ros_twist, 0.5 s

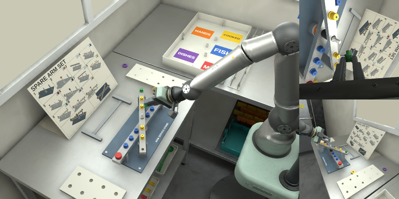R 561 169 189, 77 10 -62, 52 46 72, 13. Camera 168 891 1089, 32 -60 -73, -88 -48 0

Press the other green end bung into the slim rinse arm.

twist: {linear: {x: -0.098, y: 0.221, z: -0.019}, angular: {x: -1.17, y: -0.38, z: 0.64}}
gripper: {position: 0.000}
